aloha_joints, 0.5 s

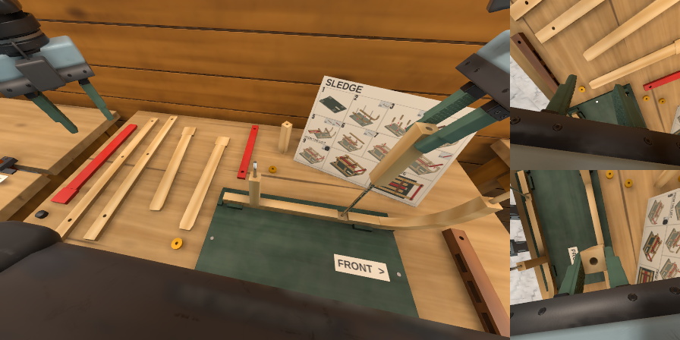R joints 149 56 -96 110 -55 84 146, 443 -204 338, 0 38 -92, 100 -1 0, 28. L joints 156 71 -103 111 -71 106 92, 420 384 310, 0 0 -100, 77 -64 0, 52. Torso joints 379. Base. Head 10 52. Camera 198 13 514, 60 11 -79, 18 -98 0
[2.717, 1.241, -1.800, 1.946, -1.239, 1.842, 1.601, 0.47, 2.609, 0.985, -1.676, 1.922, -0.954, 1.459, 2.553, 0.25, 0.379, 0.000, 0.000, 0.000, 0.178, 0.910]

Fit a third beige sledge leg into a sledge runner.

[2.715, 1.238, -1.801, 1.942, -1.239, 1.841, 1.600, 0.47, 2.568, 1.002, -1.691, 1.956, -0.992, 1.417, 2.548, 0.00, 0.379, 0.000, 0.000, 0.000, 0.178, 0.910]
